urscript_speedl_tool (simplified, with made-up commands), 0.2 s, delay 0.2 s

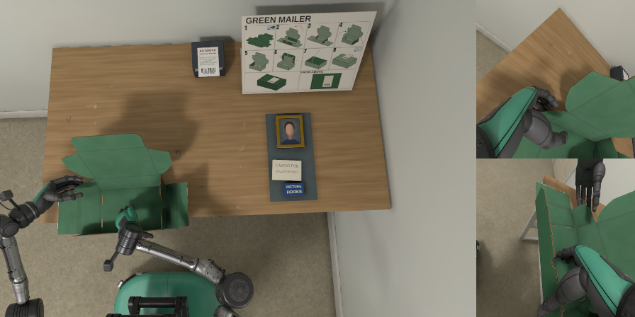R -341 1096 -37, 25 96 -8, -78 25 57, 96, tips 15 -12 123, 21 104 125, 4 108 125, -13 105 122, -28 102 103. L -532 1040 90, 92 35 18, 36 -57 -74, 52, tips 15 -13 125, 21 -80 125, 4 -80 125, -13 -82 122, -28 -83 109. Base. Camera 1928, 0 98 18, 100 0 0

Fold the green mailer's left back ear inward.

right: speedl(in_tool([0.000, 0.000, 0.000, 0.00, 0.00, 0.00]), a=5)
right: rq_move(0)
right: set_thumb([0.000, 0.000, 0.000])
right: set_index([0.000, 0.000, 0.000])
right: set_middle([0.003, -0.007, 0.000])
right: set_ring([0.000, 0.000, 0.000])
right: set_little([0.000, 0.000, 0.000])
left: speedl(in_tool([0.019, 0.072, 0.093, 0.17, 0.10, -0.17]), a=5)
left: rq_move(116)
left: set_thumb([0.000, 0.000, 0.000])
left: set_index([0.000, 0.000, 0.000])
left: set_middle([0.000, 0.000, 0.000])
left: set_ring([0.000, 0.000, 0.000])
left: set_little([0.000, 0.000, 0.000])
set_base([0.000, 0.000, 0.00])
